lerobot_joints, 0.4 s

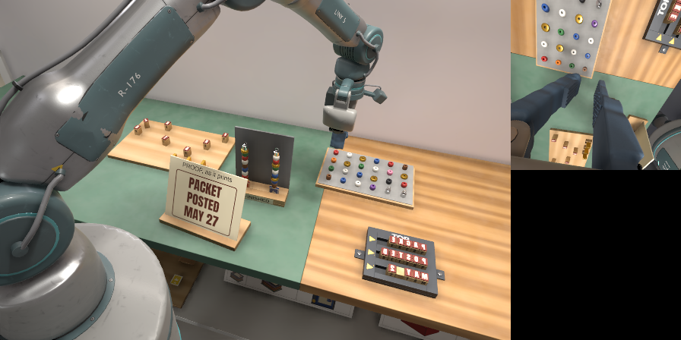R joints 48 51 75 -1 56 -117, 477 -497 163, -2 0 -100, -94 35 2, 26. Torso joints 294. Base. Camera -249 -298 686, 76 0 -65, 2 -100 2
{"j1.pos": 47.8, "j2.pos": 50.5, "j3.pos": 74.5, "j4.pos": -0.8, "j5.pos": 55.6, "j6.pos": -117.0, "grip.pos": 29, "t1.pos": 293.7, "forward.pos": 0.0, "left.pos": 0.0, "turn_left.pos": 0.0}

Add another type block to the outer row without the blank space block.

{"j1.pos": 37.7, "j2.pos": 49.8, "j3.pos": 73.7, "j4.pos": -0.2, "j5.pos": 57.3, "j6.pos": -104.6, "grip.pos": 29, "t1.pos": 293.7, "forward.pos": 0.2, "left.pos": -0.2, "turn_left.pos": 0.0}
